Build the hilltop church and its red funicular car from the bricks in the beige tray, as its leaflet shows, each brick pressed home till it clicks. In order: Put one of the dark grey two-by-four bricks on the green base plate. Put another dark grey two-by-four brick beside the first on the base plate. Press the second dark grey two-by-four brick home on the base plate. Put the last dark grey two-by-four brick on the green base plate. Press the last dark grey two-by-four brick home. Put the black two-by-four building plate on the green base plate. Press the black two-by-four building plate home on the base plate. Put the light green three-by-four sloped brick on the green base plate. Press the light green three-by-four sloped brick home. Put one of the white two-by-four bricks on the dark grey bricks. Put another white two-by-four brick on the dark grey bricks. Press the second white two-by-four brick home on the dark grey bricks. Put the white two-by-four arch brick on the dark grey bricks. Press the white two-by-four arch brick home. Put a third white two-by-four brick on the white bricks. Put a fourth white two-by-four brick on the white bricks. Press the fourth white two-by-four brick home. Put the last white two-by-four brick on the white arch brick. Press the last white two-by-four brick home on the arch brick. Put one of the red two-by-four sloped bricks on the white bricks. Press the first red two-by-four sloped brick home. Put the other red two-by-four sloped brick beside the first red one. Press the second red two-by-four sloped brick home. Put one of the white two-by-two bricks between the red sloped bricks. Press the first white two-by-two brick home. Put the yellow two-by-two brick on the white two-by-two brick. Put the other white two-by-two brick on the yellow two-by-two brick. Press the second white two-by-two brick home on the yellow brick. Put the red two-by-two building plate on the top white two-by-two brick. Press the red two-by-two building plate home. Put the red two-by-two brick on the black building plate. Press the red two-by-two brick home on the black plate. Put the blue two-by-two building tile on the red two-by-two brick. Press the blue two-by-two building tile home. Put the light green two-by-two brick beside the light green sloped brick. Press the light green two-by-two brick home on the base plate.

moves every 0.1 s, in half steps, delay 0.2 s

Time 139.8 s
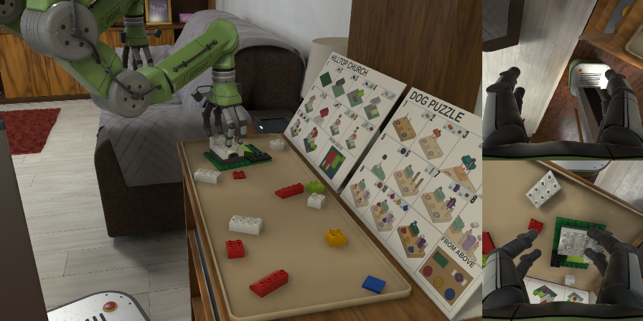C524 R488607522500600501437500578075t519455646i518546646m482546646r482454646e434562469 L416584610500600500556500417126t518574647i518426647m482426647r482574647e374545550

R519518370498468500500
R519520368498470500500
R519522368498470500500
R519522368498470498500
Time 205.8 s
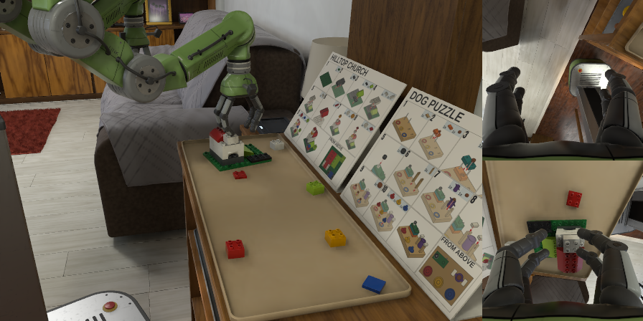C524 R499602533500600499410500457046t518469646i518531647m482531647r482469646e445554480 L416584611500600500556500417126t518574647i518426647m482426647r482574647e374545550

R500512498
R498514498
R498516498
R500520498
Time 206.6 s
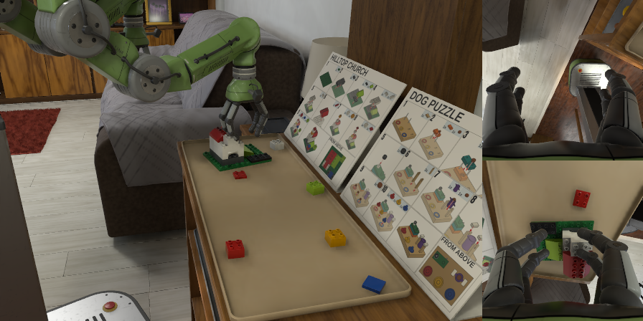C524 R501606534499600500410500457046t518469646i518531647m482531645r482469646e446555481 L416584610500600500556500417126t518574647i518426647m482426647r482574647e375545550

R496500496m500495502
R496484496m500494502
R498482498m500495502
Rm500501500
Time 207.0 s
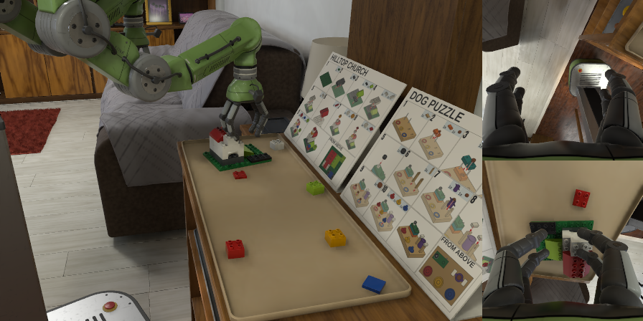C524 R500606533499600500410499457046t518469646i518531647m482529647r482469646e446555481 L416584611500600500556500417126t518574647i518426647m482426647r482574647e374546550

R496496498m500504499
hold
hold
hold
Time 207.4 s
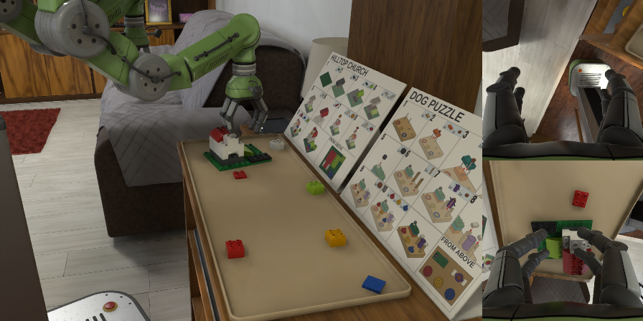C524 R500604533500600500410500457046t518469646i518531647m482529647r482469646e446555481 L416584611500600500556500417126t518574647i518426647m482426647r482574647e374545550

R508494484500504500500t500505500i500495500m500495500r500505500
R516488464500510500500m500495500
R527490436500520500500t500505500i500495500m500495500r500505500
R541496410500528500500t500505500i500495500m500495500r500505500
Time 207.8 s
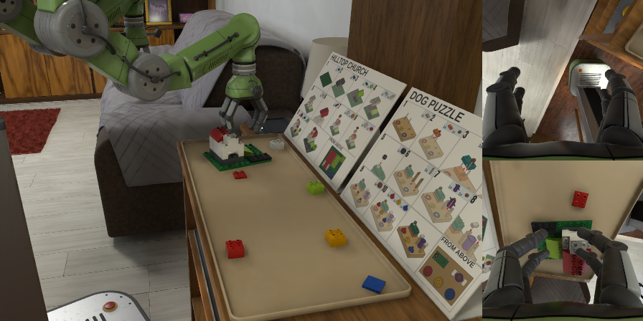C524 R502603531500600500409500459041t518472646i518528647m482528646r482471646e446555479 L416584611500600500556500417126t518574647i518426647m482426647r482574647e374545550

R551498391500532500500r500505500
R555500383500534500500t500503499i500495499m500495499r500505499
R557500383498536500500t500508497i500487496m500488496r500512496
R555500381498538500500t500501500i500498500m500498500r500502500
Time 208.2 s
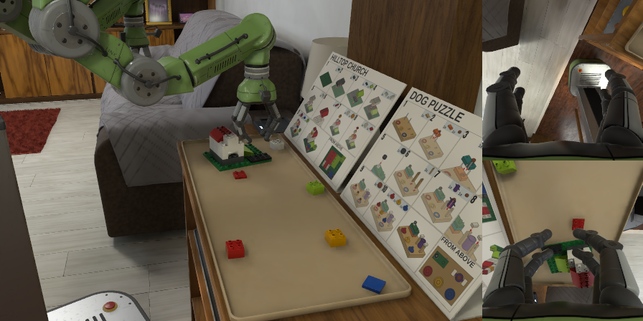C524 R511602511500600500402500480029t518477646i518523647m482523646r482477646e446556472 L416584610500600500556500417126t518574647i518426647m482426647r482574647e374545550

R555498381498538500500t500498501i500503501m500503501r500497501
R555498381498536498500t500496502m500506502r500495502
R557500381498536498500
R557504381498538500500
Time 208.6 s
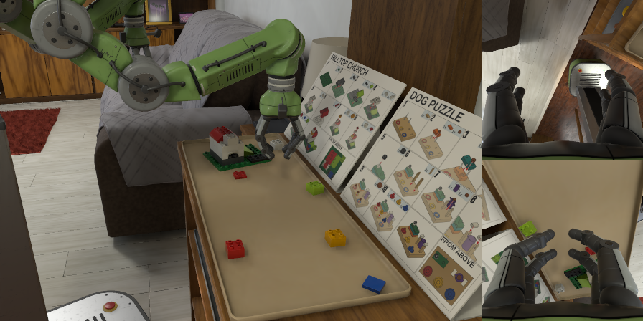C524 R525602482500600500401500511026t518479646i518520646m482520646r482479646e451555465 L416584610500600500556500417126t518574647i518426647m482426647r482574647e374545550

R557518381498538500500
R555536383498536498500
R553556389498534498500
R547568402498530498500
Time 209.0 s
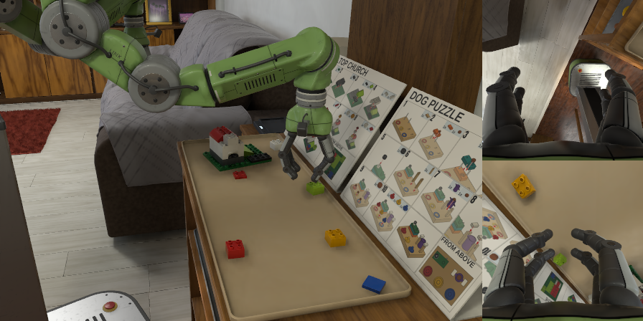C524 R537607456499600500408499539027t518478647i518521646m482522646r482478646e461554458 L416584610500600500556500417126t518574647i518426647m482426647r482574647e374545550

R533556428498522498500
R520534456498514496500
R508514480498508496500
R500502496
